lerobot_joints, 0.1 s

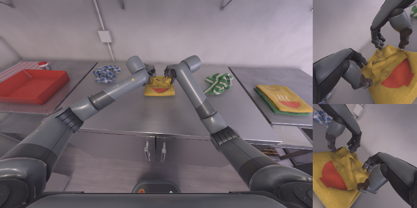R joints 40 17 -19 91 24 -71 11, 712 -86 77, 21 9 -97, 89 38 23, 50, tips 17 14 123, 27 80 125, 6 80 125, -16 80 121. L joints 55 35 -50 91 30 -61 44, 714 37 77, 23 -7 -97, -92 30 -24, 47, tips 17 -15 124, 26 -78 125, 6 -79 125, -15 -79 121. Torso joints 602. Base. Head 0 49. Camera 129 0 485, 66 0 -75, 0 -100 0
{"right_j1.pos": 40.4, "right_j2.pos": 17.0, "right_j3.pos": -19.3, "right_j4.pos": 91.0, "right_j5.pos": 23.9, "right_j6.pos": -70.5, "right_j7.pos": 11.0, "right_grip.pos": 52, "right_thumb_x.pos": 16.6, "right_thumb_y.pos": 13.9, "right_thumb_z.pos": 123.5, "right_index_x.pos": 26.5, "right_index_y.pos": 79.6, "right_index_z.pos": 124.6, "right_middle_x.pos": 5.6, "right_middle_y.pos": 80.3, "right_middle_z.pos": 124.5, "right_ring_x.pos": -15.5, "right_ring_y.pos": 80.0, "right_ring_z.pos": 121.3, "left_j1.pos": 54.5, "left_j2.pos": 35.2, "left_j3.pos": -49.7, "left_j4.pos": 91.4, "left_j5.pos": 30.1, "left_j6.pos": -60.6, "left_j7.pos": 44.3, "left_grip.pos": 49, "left_thumb_x.pos": 16.8, "left_thumb_y.pos": -14.9, "left_thumb_z.pos": 123.6, "left_index_x.pos": 26.4, "left_index_y.pos": -78.3, "left_index_z.pos": 124.9, "left_middle_x.pos": 5.6, "left_middle_y.pos": -79.0, "left_middle_z.pos": 124.8, "left_ring_x.pos": -15.5, "left_ring_y.pos": -78.9, "left_ring_z.pos": 120.8, "t1.pos": 602.3, "forward.pos": 0.0, "left.pos": 0.0, "turn_left.pos": 0.0, "pan.pos": 0.0, "tilt.pos": 48.6}

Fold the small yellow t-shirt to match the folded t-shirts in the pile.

{"right_j1.pos": 38.0, "right_j2.pos": 17.1, "right_j3.pos": -19.1, "right_j4.pos": 93.8, "right_j5.pos": 23.3, "right_j6.pos": -68.4, "right_j7.pos": 10.4, "right_grip.pos": 58, "right_thumb_x.pos": 16.6, "right_thumb_y.pos": 9.2, "right_thumb_z.pos": 123.5, "right_index_x.pos": 27.1, "right_index_y.pos": 84.4, "right_index_z.pos": 124.6, "right_middle_x.pos": 5.6, "right_middle_y.pos": 83.3, "right_middle_z.pos": 124.5, "right_ring_x.pos": -16.1, "right_ring_y.pos": 84.7, "right_ring_z.pos": 121.3, "left_j1.pos": 52.3, "left_j2.pos": 36.0, "left_j3.pos": -49.5, "left_j4.pos": 93.9, "left_j5.pos": 26.5, "left_j6.pos": -58.7, "left_j7.pos": 45.9, "left_grip.pos": 55, "left_thumb_x.pos": 16.8, "left_thumb_y.pos": -10.7, "left_thumb_z.pos": 123.6, "left_index_x.pos": 26.9, "left_index_y.pos": -83.1, "left_index_z.pos": 124.9, "left_middle_x.pos": 5.6, "left_middle_y.pos": -82.8, "left_middle_z.pos": 124.8, "left_ring_x.pos": -15.9, "left_ring_y.pos": -82.4, "left_ring_z.pos": 120.8, "t1.pos": 602.3, "forward.pos": -0.1, "left.pos": 0.0, "turn_left.pos": 0.0, "pan.pos": -0.1, "tilt.pos": 48.6}
